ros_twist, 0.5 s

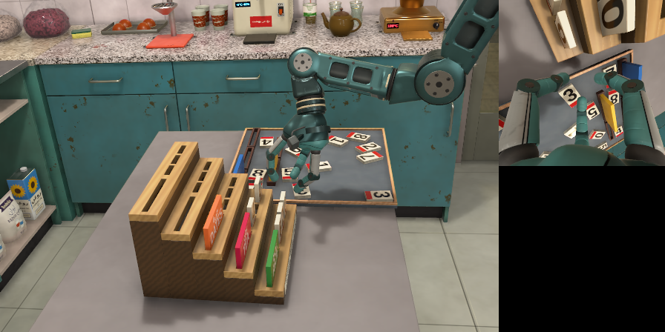R 497 68 69, 33 10 -94, 78 -58 22, 46, tips 0 -31 153, 27 16 153, -27 15 152. Base. Camera 179 1066 644, 34 -82 -46, -93 -35 -6

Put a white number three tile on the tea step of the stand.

twist: {linear: {x: -0.041, y: -0.027, z: -0.046}, angular: {x: 0.12, y: 0.75, z: -0.97}}
gripper: {position: 0.046}
thumb: {thumb_x: 0.000, thumb_y: 0.000, thumb_z: 0.000}
index: {index_x: 0.000, index_y: 0.000, index_z: 0.000}
middle: {middle_x: 0.000, middle_y: 0.000, middle_z: 0.000}
cmd_vel: {linear: {x: 0.000, y: 0.000}, angular: {z: 0.000}}
